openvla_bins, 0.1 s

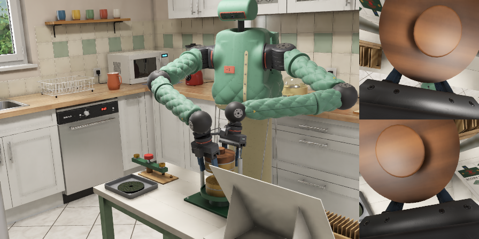R 117 201 1654, 18 92 35, 66 15 -73, 63. L 211 176 1735, -9 99 12, -67 -15 73, 63. Base. Camera 762, -5 -97 -24

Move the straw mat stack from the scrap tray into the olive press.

128 137 130 128 128 128 139 128 137 130 128 128 128 140 128 128 128
